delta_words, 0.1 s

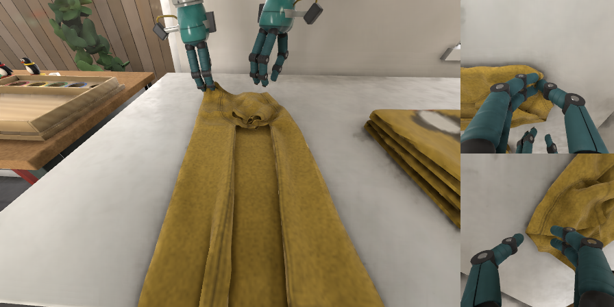R 93 123 420, -4 100 -6, -67 -7 -73, 43, tips 0 -31 146, 12 29 147, -12 29 146. L -56 139 414, 13 99 5, 5 -5 100, 0, tips 0 7 146, 12 -6 146, -12 -6 146. Base. Head 3 42. Camera 184, 0 67 74, 100 0 0

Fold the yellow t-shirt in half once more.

R left 3 down 4 away 4 ccw 8t500500500i500501500m500500500 L right 0t500475485i500519491m500520490 B500500500
